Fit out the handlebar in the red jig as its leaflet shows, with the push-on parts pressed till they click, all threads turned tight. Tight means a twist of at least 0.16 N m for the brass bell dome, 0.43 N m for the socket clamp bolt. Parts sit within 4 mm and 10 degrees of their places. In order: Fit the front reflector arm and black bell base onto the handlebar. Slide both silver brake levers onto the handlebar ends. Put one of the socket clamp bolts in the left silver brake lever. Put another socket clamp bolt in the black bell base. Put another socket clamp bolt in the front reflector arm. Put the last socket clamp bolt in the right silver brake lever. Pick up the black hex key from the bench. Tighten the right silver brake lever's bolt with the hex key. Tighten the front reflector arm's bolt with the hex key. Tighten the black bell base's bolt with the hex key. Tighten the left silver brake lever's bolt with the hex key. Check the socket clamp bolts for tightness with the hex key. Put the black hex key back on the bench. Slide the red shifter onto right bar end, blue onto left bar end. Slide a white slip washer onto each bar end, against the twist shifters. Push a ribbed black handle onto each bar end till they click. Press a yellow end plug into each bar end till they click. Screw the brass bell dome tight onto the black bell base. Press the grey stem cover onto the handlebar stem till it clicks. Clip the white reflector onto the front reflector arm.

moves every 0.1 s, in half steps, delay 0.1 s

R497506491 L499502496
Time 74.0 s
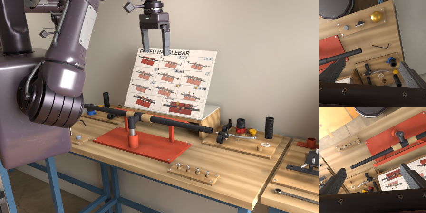C518 R492543505502600500443501582110e457487431 L390566590500600500445499583110e341494527

R500506492e487510532 L500496494
R499494493e488498531 L500486494e522486520
R499478490e490486532 L500472494e521472519
R497466491e487478535 L497458494e522460520
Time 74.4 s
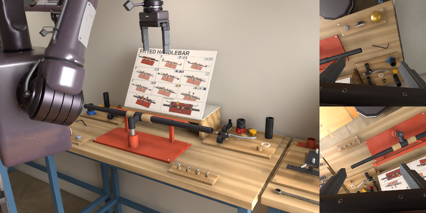C518 R492540505501600500443501582110e457484431 L390562590500600500445500583110e341491527

R499456493e480474539 L497450494e525456517
R499454493e475474541 L500448494e527454519
R497460491e484474538 L500456494e525456520
R499464493e490476535 L500458494e524458522
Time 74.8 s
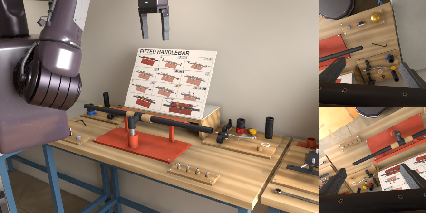C518 R492529505501600500443501582110e455474432 L389551590500600500445500583110e341481526

R499466493e491476534 L500460494e524460522
R497468491e491476534 L500462494e522460523
R497468491e492476535 L499462496e522460523
R497466491e491476537 L499460496e524458522
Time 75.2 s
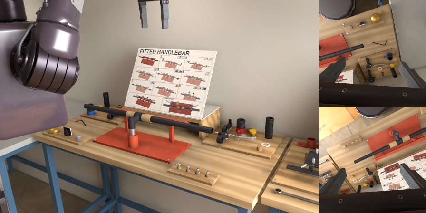C518 R492520505501600500443501582110e455465431 L390542590500600500445500583110e341472527

R499464493e488476537 L500458494e524458522
R499470493e492476535 L499462493e521460521
R499480490e505478531 L499474493e517466526
R499494490e502494531 L500488494
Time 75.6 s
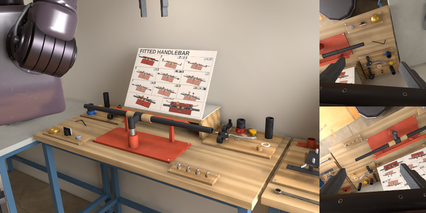C518 R492512505501600500443501582110e457456431 L389534590500600500445500583110e341463527

Re491512537
hold
hold
hold
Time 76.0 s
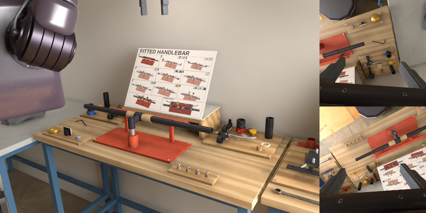C518 R493511505501600500443501582110e457455431 L390534590500600500445500583110e341463527

hold
B503501507
B508503520
B514505537
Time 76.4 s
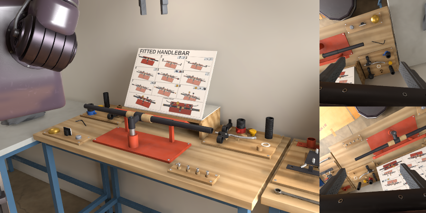C518 R492511508501600500441501581110e458455434 L386533590500600501442499582110e339463527

B519508550
B522510560
B524510565
R480500491 B525510567
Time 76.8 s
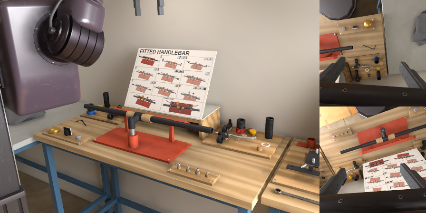C518 R487513531500600500430500571110e461455449 L371534597499600500431499572110e332463526

B523510563
B520509555
R497506486501502501500 B515507543
L506496492 B510504527
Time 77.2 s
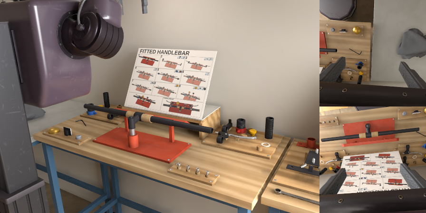C518 R468511557502600500417502556110e462454473 L342535599500600500418500557110e319463520

B504502511
hold
hold
hold
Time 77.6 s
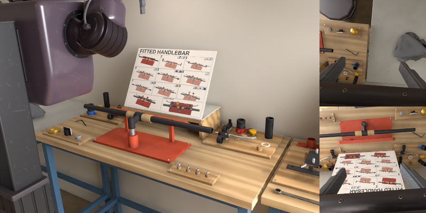C518 R469511558501600500416501554110e463454475 L341534598500600500417500556110e318463519

hold
hold
R501510496 L500500497
hold
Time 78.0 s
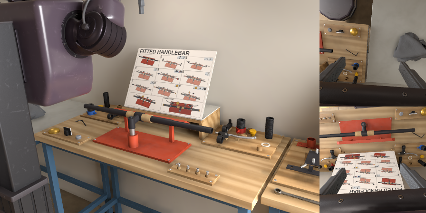C518 R468512559501600500416501554110e462455476 L340534598500600500417500556110e318463520

hold
R500506489
L499502493
L497504494
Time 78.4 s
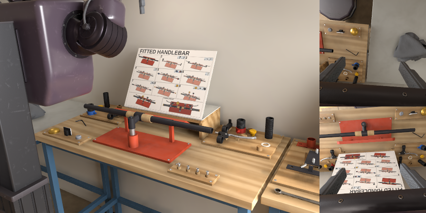C518 R468511559501600500416501554110e462455476 L341534598500600500417500556110e318463520

L493506496500502497500
L489510494500502494500
L483516491500504494500
L480522488500506492500
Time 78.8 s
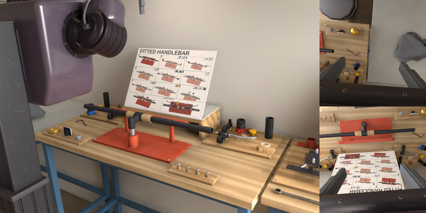C518 R468511559501600500416501554110e462455476 L339537598503600499418503558110e315465519

L478528488500506489500e488524537
L478536488500508489500e481534538
L479544490500512486500e478538538
L485554487500516483500e477542539
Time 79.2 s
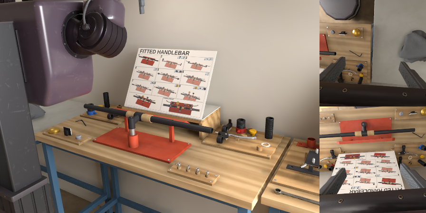C518 R468511559501600500416501554110e462455476 L334545597513599498423511563110e307473518

L493562487500518483500e474552542
L506568486500522483500e474560548
R502508490 L517574486502526482500e475568552
L531578486503530480500e478578558
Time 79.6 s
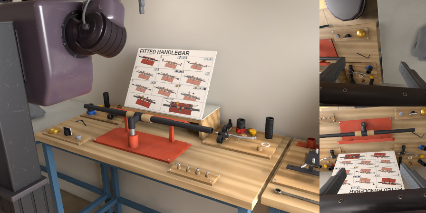C518 R468511559501600500416501554110e462455476 L335558595525597496435521573110e301482519

L547580488505534479500e484586566
L565580489505540479500e491590573
L581576488507544479500e502594582
L596570487512548480500e510596585
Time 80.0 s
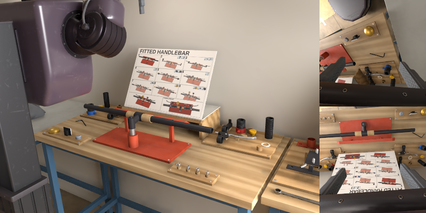C518 R468511559501600500416501554110e462455476 L349578593541590488466528590110e295502526

L606560486513552482500e524592594
L615552486514556483500e536582602
L619542484519558485500e551574604
L618532483521560488500
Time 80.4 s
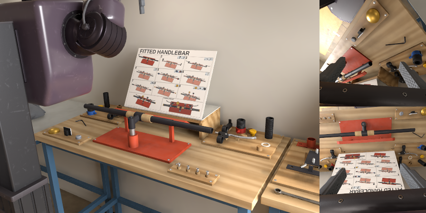C518 R468511559501600500416501554110e462455476 L374589591546586478510520598110e299515540

L613522482523562489500e569552600
Re492516535 L608516479526562492500e578534597
L601506483530564493500e584516592
L588500484531562498500e588500585
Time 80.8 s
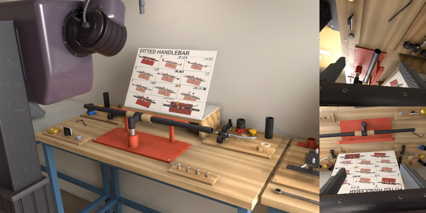C518 R468511559501600500416501554110e463454476 L398593587539588474556500583110e310521555

L574498487531560500500e590484577
L564494491531558503500e592472569
L552490496532554507500e590460561
L541488502534550509500e589452548
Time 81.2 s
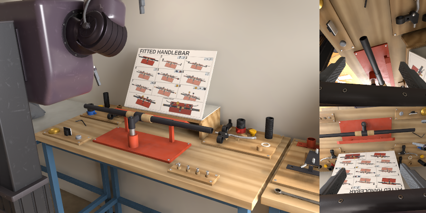C518 R468511559501600500416501554110e463454476 L411592586528594479584487553110e321518564

L531486506532548510500e586448539
L520484512528544512500e580448531
L514482517527540513500e576448524
L508484520527534513500e572450516
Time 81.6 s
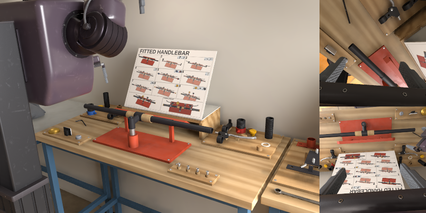C518 R468511559501600500416501554110e462455476 L418589590514599496598486513110e335504570

L504482518524530513500e568454512
L500480517521524513500e561458508
L498482516518520510500e555464505
L497484514515516510500e549472505
